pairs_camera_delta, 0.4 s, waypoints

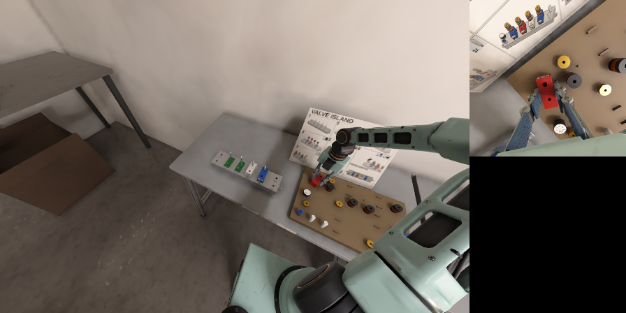R 413 110 771, 0 64 76, 65 58 -49, 31. Base. Head 24 50. Camera 693, 0 -64 -77

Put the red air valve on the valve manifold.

position x=+0 y=-4 z=-4 rotation rx=+0.1 ry=+0.1 rz=+0.0 grip=-10 | base forward=+0 left=+0 turn_left=+0.0
